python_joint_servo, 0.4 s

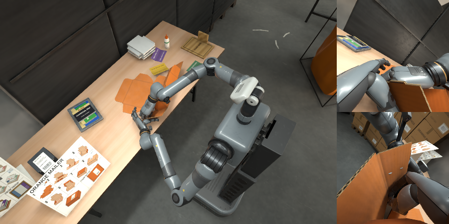R joints 75 34 -77 89 86 -45 -19, 581 89 944, 12 -2 -99, 10 99 -1, 0, tips 19 42 119, 24 52 122, 6 60 121, -14 63 121. L joints 6 40 -22 114 61 -22 57, 585 98 989, 17 -95 -27, -99 -16 -5, 96, tips 14 37 106, 31 -127 109, 6 -128 110, -20 -128 107. Torso joints 688. Base. Camera 9 598 2237, 32 -40 -86, -82 -57 -4
right.servo_j([1.307, 0.599, -1.350, 1.560, 1.505, -0.785, -0.336])
right.gripper.move(0.000)
right.move_thumb(0.019, 0.042, 0.119)
right.move_index(0.024, 0.052, 0.122)
right.move_middle(0.006, 0.060, 0.121)
right.move_ring(-0.014, 0.063, 0.121)
left.servo_j([0.099, 0.700, -0.389, 1.994, 1.062, -0.389, 0.995])
left.gripper.move(0.096)
left.move_thumb(0.014, 0.037, 0.106)
left.move_index(0.031, -0.127, 0.109)
left.move_middle(0.006, -0.128, 0.110)
left.move_ring(-0.020, -0.128, 0.107)
torso.move(0.688)
base.move(0.000, 0.000, 0.000)

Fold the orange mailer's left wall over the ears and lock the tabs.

right.servo_j([1.258, 0.593, -1.369, 1.572, 1.447, -0.693, -0.348])
right.move_thumb(0.020, 0.059, 0.113)
right.move_index(0.023, 0.042, 0.118)
right.move_middle(0.006, 0.055, 0.122)
right.move_ring(-0.013, 0.055, 0.121)
left.servo_j([0.122, 0.684, -0.384, 1.976, 1.042, -0.418, 1.030])
left.move_thumb(0.025, 0.028, 0.111)
left.move_ring(-0.020, -0.127, 0.107)
torso.move(0.687)
